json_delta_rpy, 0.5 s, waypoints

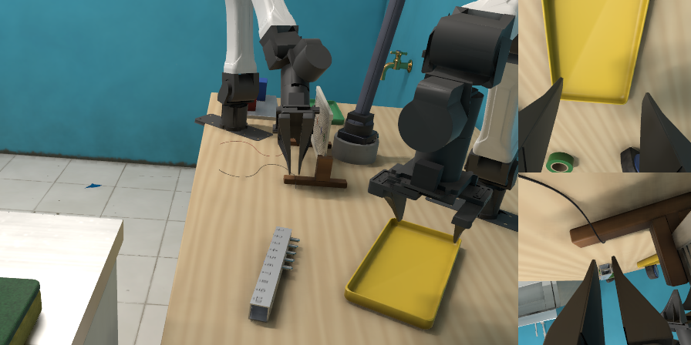R 233 -17 836, 58 47 -66, -56 82 9, 15. L 398 293 909, 1 -2 -100, -2 100 -2, 75. Camera 1064 450 1249, -76 -50 -41, -58 81 9

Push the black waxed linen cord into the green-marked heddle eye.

{"right": {"position": {"x": -0.7, "y": 0.4, "z": -7.4}, "rotation": {"roll": 0.2, "pitch": -0.4, "yaw": -0.2}}}
